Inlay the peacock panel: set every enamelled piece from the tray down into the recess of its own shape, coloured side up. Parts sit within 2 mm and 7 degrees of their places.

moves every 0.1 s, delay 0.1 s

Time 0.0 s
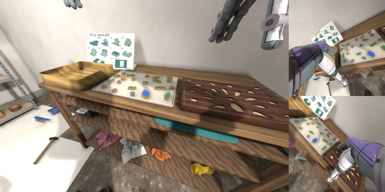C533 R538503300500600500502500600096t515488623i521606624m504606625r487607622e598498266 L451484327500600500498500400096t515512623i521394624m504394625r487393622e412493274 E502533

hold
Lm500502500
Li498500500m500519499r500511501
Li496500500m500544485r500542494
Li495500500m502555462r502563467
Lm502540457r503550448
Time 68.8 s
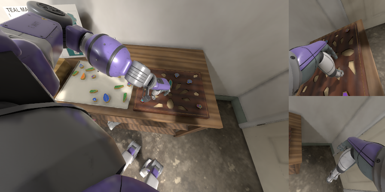C561 R619546244500600501572499569096t515488623i521606624m504606625r487607622e599524156 L515613311501600500406501465030t516485625i515422626m506457574r490460566e425540329 E537562

L439500506500507500500
L438501505499508501500
L439501504499508501500
L442501502500507500500
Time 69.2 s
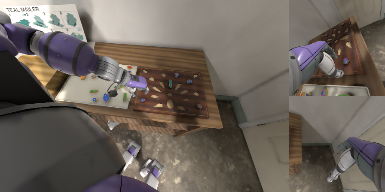C561 R619546244500600501572499569096t515488623i521606624m504606625r487607622e599524156 L489613314500600500403500476030t516485625i515422626m506457574r490460566e398531310 E537562

L444500501500507500500
L448500501500507501500
L454501501500506501500
L456501501500506501500
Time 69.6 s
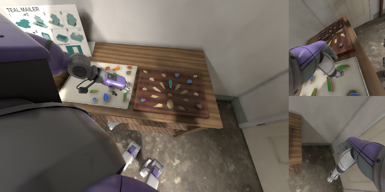C561 R619546244500600501572499569096t515488623i521606624m504606625r487607622e599524156 L465613314500600500401500486030t516485625i515422626m506457574r490460566e387520291 E537562

L450500499500507501500e486497459
L444500497500508500500
L447504495500507499500
L454510495500506499500
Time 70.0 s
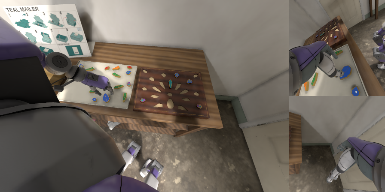C561 R619545244500600500572500569096t515488623i521606624m504606625r487607622e599524156 L443613313499600500400499495030t516485625i515422626m506457574r490460566e381517275 E537562

L464516497500505500500
L475518498500504501500
L485514499500503501500
L493508499
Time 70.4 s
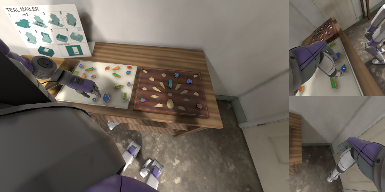C561 R619545244500600501572499569096t515488623i521606624m504606625r487607622e599524156 L428619311501600500400501502030t516485625i515422626m506457574r490460566e380521267 E537562

hold
hold
L500500501
hold
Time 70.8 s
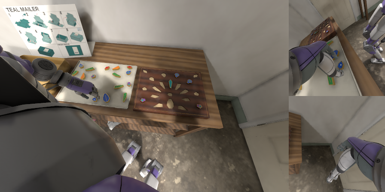C561 R619545244500600501572499569096t515488623i521606624m504606625r487607622e599524156 L426621311500600500400500503030t516485625i515422626m506457574r490460566e380522267 E537562

Lt500498500i500503500
L500502500t500494500i500506500
L500504499i499506500
L500506499t499495500i499507500
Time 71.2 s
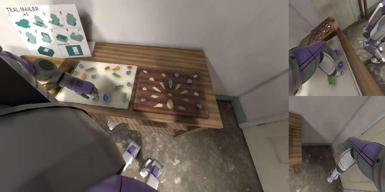C561 R619545244500600501572499569096t515488623i521606624m504606625r487607622e599524156 L426621311500600500400500503025t516481625i515426626m506457574r490460566e380522267 E537562

L500506500t500495500i500507500
L500506500t499495500i500507500
L500506500t500495500i501508500
L500505500t500494500i501508500
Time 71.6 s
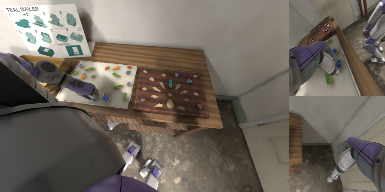C561 R619545244500600501572499569096t515488623i521606624m504606625r487607622e599524156 L426624311500600500400500503015t515475625i515434626m506457574r490460566e380524268 E537562

L500504500t500494499i500502499
Li500506498
Lt501489497i502513496m500500498r500500498
Lt502483495i503520494m500500497r500500497
Lt502481494i503520493m500500497r500500497
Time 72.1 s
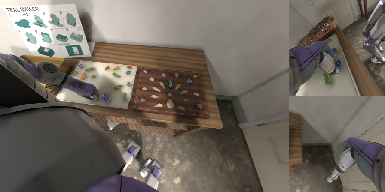C561 R619545244500600501572499569096t515488623i521606624m504606625r487607622e599524156 L426625311500600500400500503011t515473625i515437626m506456574r490460566e380525269 E537562

Lm500500497r500500497
Lm500500497r500500497
Lm500500497r500500497
Lm500500497r500500497
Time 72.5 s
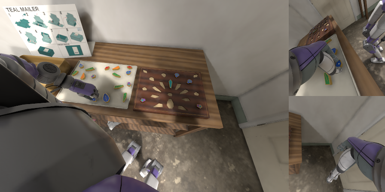C561 R619545244500600501572499569096t515488623i521606624m504606625r487607622e599524156 L426625311500600500400500503010t515472624i515439626m507456569r490459562e380525269 E537562

hold
L500495500m500500497r500499497
L500487500
L505479500500504500500m500500497
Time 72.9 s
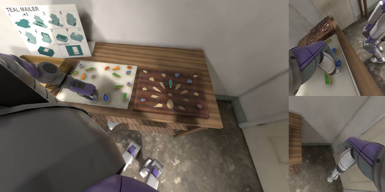C561 R619545244500600500572499569096t515488623i521606624m504606625r487607622e599524156 L426625311500600500400500503010t515472624i515439626m507456566r490459558e380524269 E537562

L514476500499510500500m500499498r500499499
L528479502499518500500
L541484503500527500500
L551489504500534500500
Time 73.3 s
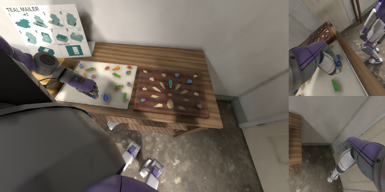C561 R619545244500600501572499569096t515488623i521606624m504606625r487607622e599524156 L432615311500600500402500518010t515472624i515439626m507455563r490458556e380520271 E537562

L558494503500538500500
L561497503500540500500
L563499503500541500500
L564499504500542500500
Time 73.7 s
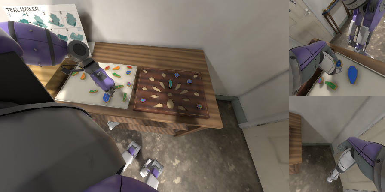C561 R619545244500600500572499569096t515488623i521606624m504606625r487607622e599524156 L455612313500600500425500566010t515472624i515439626m507455563r490458556e389525296 E537562

L563500504500542499500e567521565
L562500503500541499500
L562499503500540500500
L564500502500542500500
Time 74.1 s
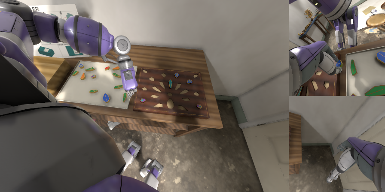C561 R619546244500600500572499569096t515488623i521606624m504606625r487607622e599524156 L482612315500600500477500597010t515472624i515439626m507455563r490458556e415535324 E537562

L564500503500542500500e593509525
L562500503501541500500e592505512
L564499503501542499500e593503501
L559501502500538499500
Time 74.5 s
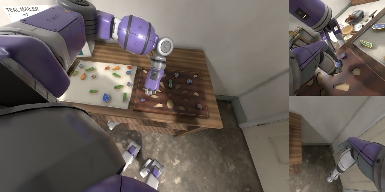C561 R619545244500600500572500569096t515488623i521606624m504606625r487607622e599524156 L505612317500600499530501595010t515472624i515439626m507455563r490458556e454539336 E537562

L552506501500534500500
L541509501501527500500
L529510501501520499500
L517509501501512499500
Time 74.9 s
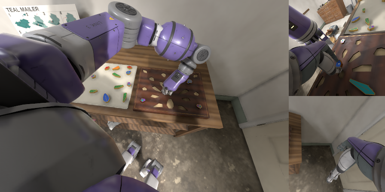C561 R619545244500600500572499569096t515488623i521606624m504606625r487607622e599524156 L530614318499600499577501564010t515472624i515439626m507455563r490458556e485542331 E537562

L508506500
L503504500501502500500
L501503500
L500502500
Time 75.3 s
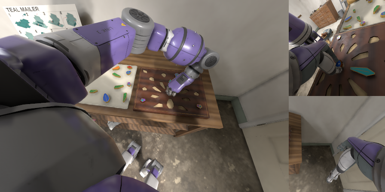C561 R619545244500600500572499569096t515488623i521606624m504606625r487607622e599524156 L535617318500600500584500554010t515472624i515439626m507455563r490458556e491543327 E537562

hold
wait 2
L500501500
L500502500499499500500
L500503500
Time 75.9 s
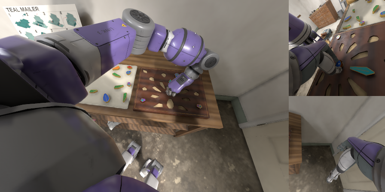C561 R619545244500600501572499569096t515488623i521606624m504606625r487607622e599524156 L535618319500600500584500554010t515472624i515439626m507455563r490458556e491544327 E537562

L500504500
L500503500
L500502500
L500501500t503482495r500499499
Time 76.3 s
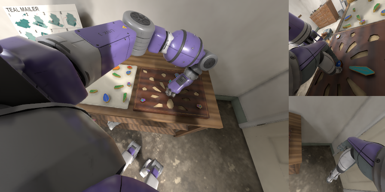C561 R619545244500600501572499569096t515488623i521606624m504606625r487607622e599524156 L535619319500600500583500555010t515472624i515439626m507455563r490458556e492545327 E537562

hold
hold
L500501500t501487497i502513496
Lt500496499i500504499
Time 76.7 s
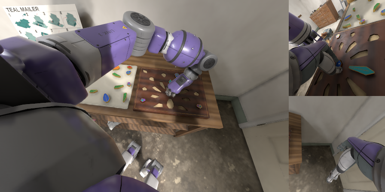C561 R619545244500600501572499569096t515488623i521606624m504606625r487607622e599524156 L535619319500600500583500555010t516472624i515439626m507455563r490457555e492545327 E537562

Lt500501500i500499500
L500498500t500501500i500498500
L500493500t500501500i500498500
L499488500t500502500i500498500e497490503
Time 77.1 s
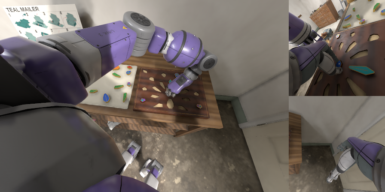C561 R619545244500600501572499569096t515488623i521606624m504606625r487607622e599524156 L535619319500600500584500555013t515474625i515437626m507455563r490457555e492545327 E537562

L492487501500498500500t500505500i500492500m500500502r500501503
L482489502500495500500t500509500i500489500m500499504r500503506
L468493502500492500500t500506500m500500505r500502507
L458495503500490500500t500502500m499500506r500502506
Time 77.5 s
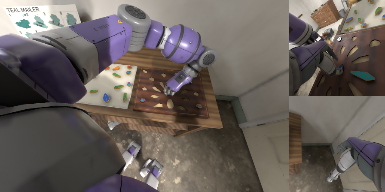C561 R619546244500600501572499569096t515488623i521606624m504606625r487607622e599524156 L532615319500600500582500558022t515479625i515430626m507455565r490458558e487542330 E537562

L449497504500487500500m499501505r500500505e445493516
L444498504500486500500m500501505r500500503e439492512
L441499505499485500500e436493507
L442500504499486500500
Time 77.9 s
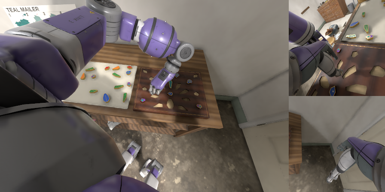C561 R619546244500600501572500569096t515488623i521606624m504606625r487607622e599524156 L511613320501600501570499571026t515481625i515425626m506456572r490460565e464539336 E537562

L441500504499486501500m500500501
L441500504500485501500
L442501504500485501500
L441500504500486501500
